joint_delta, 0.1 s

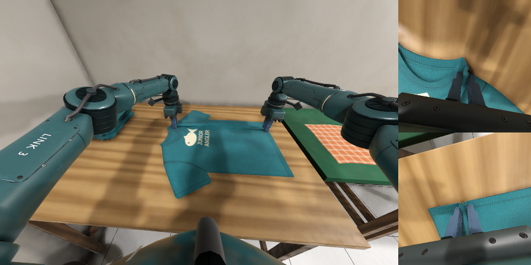R joints 94 22 -110 35 107 -83 -78, 640 -290 795, 0 0 -100, -100 1 0, 13. L joints 94 7 -113 31 112 -82 -69, 644 152 795, 1 -1 -100, 100 -2 1, 13. Torso joints 243. Base. Head 3 39. Camera 114 5 1182, 78 4 -63, 5 -100 0

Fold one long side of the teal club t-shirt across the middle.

R497499500497500502499499 L497498500495499501498499 B500500500 E501500
